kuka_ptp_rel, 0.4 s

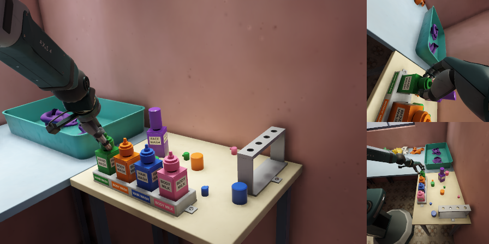R joints -35 10 115 12 -36, 505 307 912, 36 -18 -92, 45 89 1, 31, tips 15 23 124, 24 69 126, 6 70 125. Torso joints 469. Base. Camera 7 -395 1269, 71 61 -35, 63 -78 -7

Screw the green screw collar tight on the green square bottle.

PTP_REL {A1 2.83, A2 1.23, A3 -2.91, A4 6.37, A5 42.35}
GRIP(14.6)
SET_thumb({thumb_x 0.2, thumb_y 4.9, thumb_z -1.9})
SET_index({index_x -0.1, index_y -2.8, index_z -1.0})
SET_middle({middle_x 0.3, middle_y -2.9, middle_z -1.0})
